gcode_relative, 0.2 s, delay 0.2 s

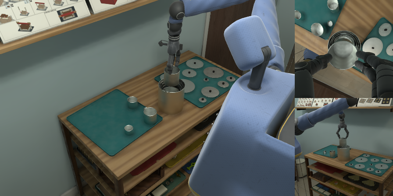R 641 -413 1144, 0 0 -100, 34 -94 0, 63, tips 0 -43 176, 15 42 178, -15 42 178. Base. Camera -160 812 2081, 49 -61 -63, -78 -62 -1

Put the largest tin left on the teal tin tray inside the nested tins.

G91 G1 X0.0 Y1.0 Z-19.9 A0.0 B0.0 C0.0 S48.4
